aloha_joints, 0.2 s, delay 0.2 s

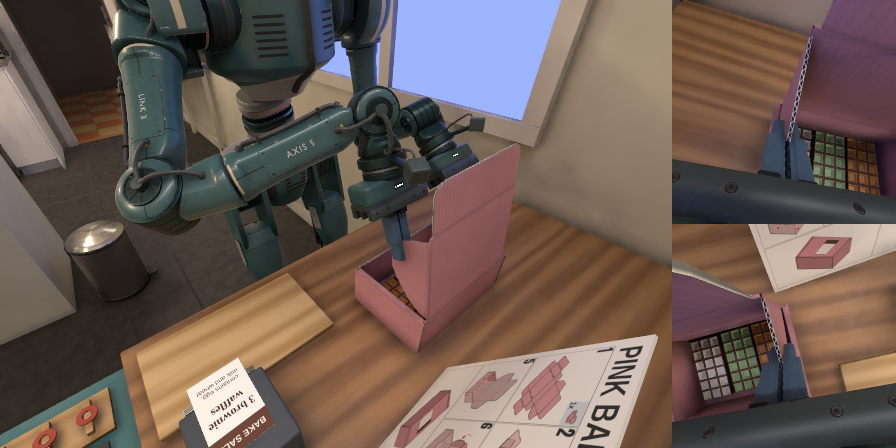R joints 49 25 -61 108 34 -100 67, 479 -90 184, 38 -4 -92, -8 -100 1, 2. L joints 2 5 -22 120 -13 -75 22, 481 130 163, 75 -1 -66, -2 -100 0, 2. Torso joints 483. Base. Camera 695 -396 514, -62 51 -60, 65 76 -3
[0.039, 0.080, -0.392, 2.087, -0.221, -1.306, 0.382, 0.02, 0.853, 0.434, -1.058, 1.879, 0.597, -1.744, 1.167, 0.02, 0.483, 0.000, 0.000, 0.000]

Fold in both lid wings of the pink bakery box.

[-0.175, 0.140, -0.432, 2.053, -0.476, -0.847, 0.588, 0.00, 0.746, 0.493, -1.237, 2.039, 0.211, -1.652, 1.327, 0.00, 0.483, 0.000, 0.000, 0.000]
